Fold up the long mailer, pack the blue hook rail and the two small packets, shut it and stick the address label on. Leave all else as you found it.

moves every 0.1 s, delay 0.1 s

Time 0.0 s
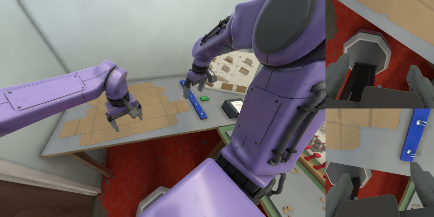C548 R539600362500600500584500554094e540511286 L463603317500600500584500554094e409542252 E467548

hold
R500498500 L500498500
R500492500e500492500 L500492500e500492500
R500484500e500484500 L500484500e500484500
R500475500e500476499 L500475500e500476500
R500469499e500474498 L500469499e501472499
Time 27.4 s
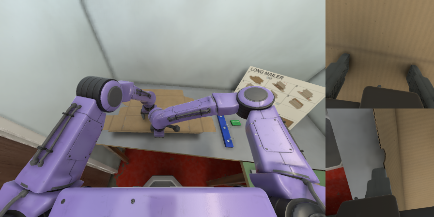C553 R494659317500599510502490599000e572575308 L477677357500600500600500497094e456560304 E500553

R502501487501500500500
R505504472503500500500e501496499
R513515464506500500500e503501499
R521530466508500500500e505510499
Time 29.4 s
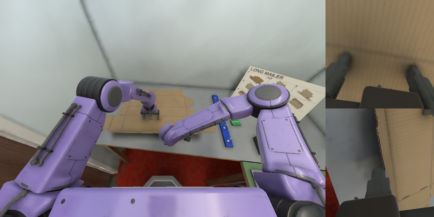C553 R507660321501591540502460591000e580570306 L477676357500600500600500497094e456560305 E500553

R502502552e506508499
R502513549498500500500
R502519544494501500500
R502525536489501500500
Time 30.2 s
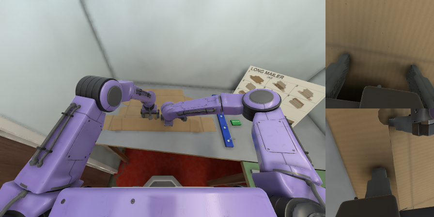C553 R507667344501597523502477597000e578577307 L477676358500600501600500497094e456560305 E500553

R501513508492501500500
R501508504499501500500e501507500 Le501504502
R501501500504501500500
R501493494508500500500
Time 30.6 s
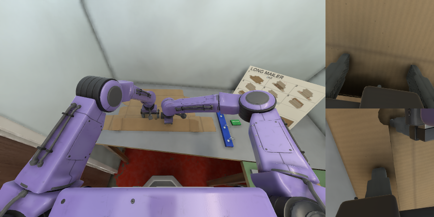C553 R508669344501598519503481598000e578579307 L477676357500600501600500497094e456560305 E500553

R501485487510500500500
R500481478509500500500
R500480470507500500500e509480496
R499485464e505485497
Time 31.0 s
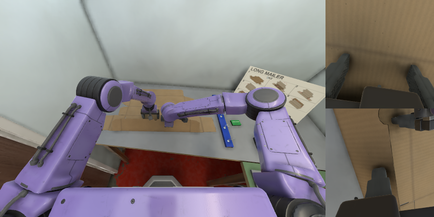C553 R508662337501595530503470595000e581573306 L477676357500600500600500497094e456560304 E500553

R501490461501502500500e506489497
R515499462498510502500e516493494
R531505463495520505500e528497489
R545510466492529508500e540499483
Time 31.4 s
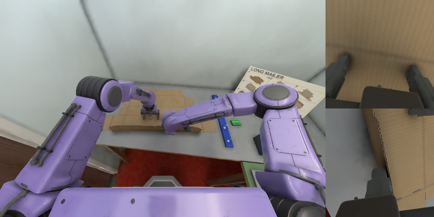C553 R512660323501595530512470595000e586570303 L477676357500600500600500497094e456560304 E500553

R549512469492535509500e547504478
R547513480493538508500
R541514491495540506500
R537513501497541504500
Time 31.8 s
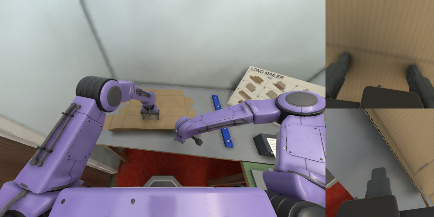C553 R527663315502598522554480582000e600571296 L477676357500600500600500497094e455560304 E500553

R534513504498541503500e517506488
R533513505499541503500
R531513505499540502500
R529513505499540502500
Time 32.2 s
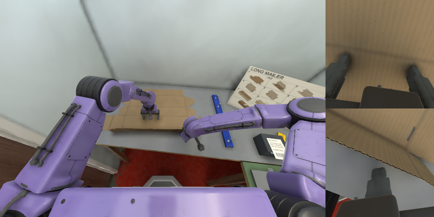C553 R540668316509598517590485542000e606572292 L477676357500600500600500497094e456560304 E500553

R526512505499539502500e510505492
R521511505500536502500e507506494
R517510504500531502500e506505495
R510507503500520501500e502504498
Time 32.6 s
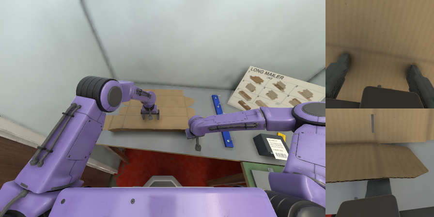C553 R547672317512598513599487505000e609574290 L477676357500600500600500497094e456560304 E500553

Re501502499
hold
R500501502
hold
R501502503
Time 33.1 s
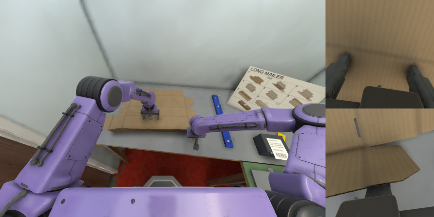C553 R548673317513598512599487497000e609574289 L477677357500600500600500497094e456560304 E500553

R506503508502500503500
R513505515504499507500
R518505524504499512500
R518503531502499515500
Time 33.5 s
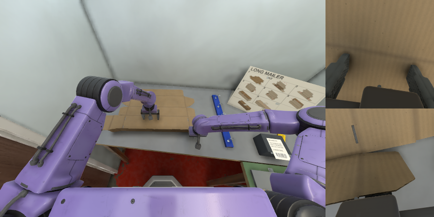C553 R553674323504599515600497497000e614576285 L477677357500600500600500497094e456560304 E500553

R511502537498499516500
R501501540494499516500
R486501538489499513500
R473500534486499510500e474508530
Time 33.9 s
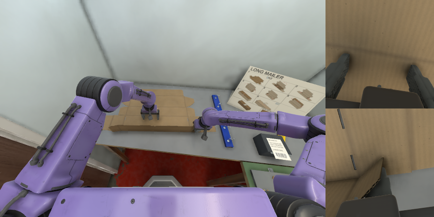C553 R554674334488599509599512498000e615577283 L477676357500600500600500497094e456560304 E500553

R466500524484498504500
R466500513484498499500
R469500502486499495500
R472500495489499492500
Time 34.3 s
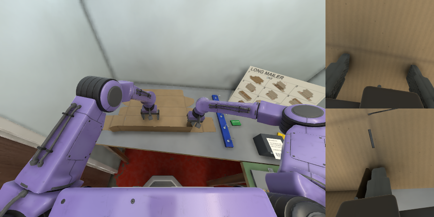C553 R542674339486599490599514497000e603579294 L477677357500600500600500497094e456560304 E500553

R478500492492499492500
R485500491495499493500
R491501493498500495500
R495501495499500497500
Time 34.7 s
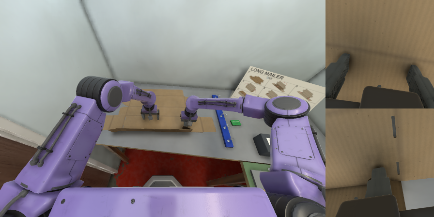C553 R536674336495598483600505497000e595577300 L477677357500600500600500497094e456560304 E500553

hold
R500501502
R505500507501500503500
R511500512502501506500e516505491
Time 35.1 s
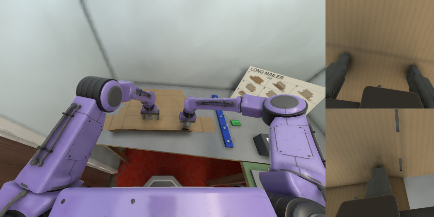C553 R536674336495598483600504497000e594577300 L477677357500600500600500497094e456560304 E500553

R519500513505501508500e527507484
R524500512508501509500
R527501506512501508500
R525501505513501504500 L498506499499500500460
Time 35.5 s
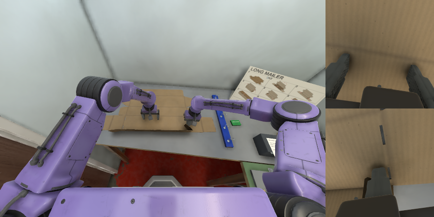C553 R543673339485599492599514497000e604579293 L477677357500600500600500497094e456560304 E500553

R514499519509500493500 L488494498499500500460
R498501502499500500520 L499501502500500500506
R491501497
hold
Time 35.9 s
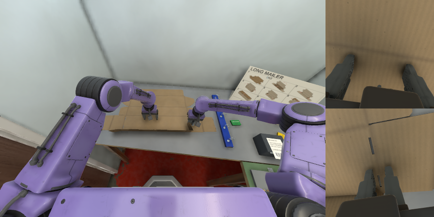C553 R546674340485599496599515497020e607578291 L478677356500600500600500497080e456560304 E500553

L499501502
hold
hold
hold
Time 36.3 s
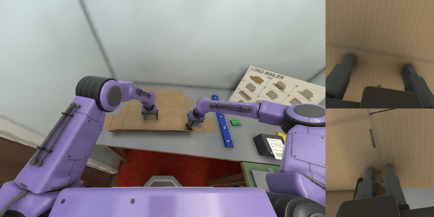C553 R545674339484599495599516497020e607578291 L477676356500600500600500497080e456560303 E500553

hold
hold
hold
R504498520502500491480e486498511 L500490500
R503495537504500483500e468494523 L496479500
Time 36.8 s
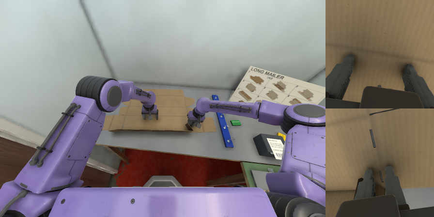C553 R545674339484599495599516497019e606578291 L477676356500600500600500497080e456560303 E500553

R482493543504500484500e452496532 L478477500
R455493533503500490500e446499531 L454485497
R432496518e444503527 L432493492
R424500507501500499540e444505522 L422495487500499500460
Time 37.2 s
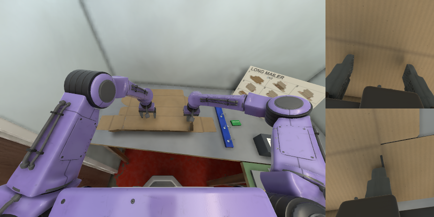C553 R538671352500600499600500497000e588577302 L468670356500600500600500497080e448552302 E500553

R432506501500500500540e449508516 L419496482500499500460
R445510499500500500540e456510511 L419497479500500500460
R465513500501500500540e470511506 L420498478499500500460
R480512500501500501540 L420499477499500500468
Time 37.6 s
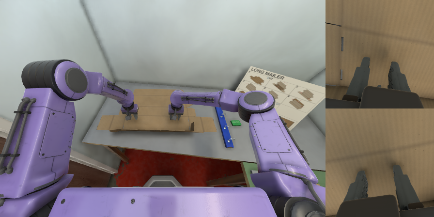C553 R516673353501600499600499497058e573580307 L440669350500600501600500497017e431545300 E500553

R492512500501500501522 L421500474501500501500
R497510500 L426501468503500501500
R500508499 L443503453506500501500
R501508499 L464506441508500501500
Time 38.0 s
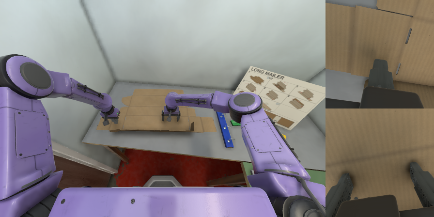C553 R512677353500600500600500497094e571582307 L413669341500600503600500497000e414542294 E500553

L497509438509500502500
L525510447507500505500
L544509471504499509500
L547507494501499511500
